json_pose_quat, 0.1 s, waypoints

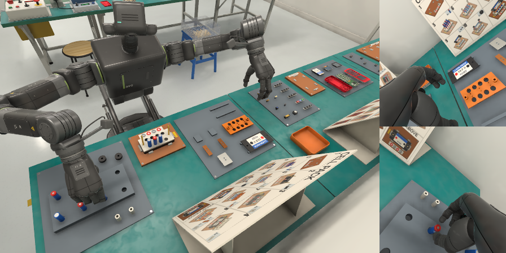R 635 -292 61, 0 0 -100, 100 0 0, 10, tips 15 28 124, 15 65 126, 6 43 74, -10 40 66, -22 39 59. L 553 338 147, 0 0 -100, -100 0 0, 73, tips 15 -3 124, 24 -91 125, 6 -91 125, -10 -41 66, -21 -39 60. Base. Camera 960 -217 639, -55 37 -75, 50 86 5
{"right": {"position": [0.635, -0.292, 0.061], "rotation": [0.000, -0.706, -0.708, 0.001], "gripper": 0.010, "thumb": [0.015, 0.028, 0.124], "index": [0.015, 0.065, 0.126], "middle": [0.006, 0.043, 0.074], "ring": [-0.010, 0.040, 0.066], "little": [-0.022, 0.039, 0.059]}, "left": {"position": [0.553, 0.338, 0.147], "rotation": [0.001, -0.707, 0.707, -0.001], "gripper": 0.073, "thumb": [0.015, -0.003, 0.124], "index": [0.024, -0.091, 0.125], "middle": [0.006, -0.091, 0.125], "ring": [-0.010, -0.041, 0.066], "little": [-0.021, -0.039, 0.060]}, "base": [0.000, 0.000, 0.000]}

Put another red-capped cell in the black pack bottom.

{"right": {"position": [0.635, -0.292, 0.054], "rotation": [0.002, -0.707, -0.707, -0.001], "gripper": 0.011, "thumb": [0.015, 0.029, 0.124], "index": [0.015, 0.064, 0.126], "ring": [-0.010, 0.040, 0.065], "little": [-0.021, 0.039, 0.059]}, "left": {"position": [0.553, 0.339, 0.147], "gripper": 0.074, "thumb": [0.015, -0.002, 0.124], "ring": [-0.010, -0.041, 0.065]}}
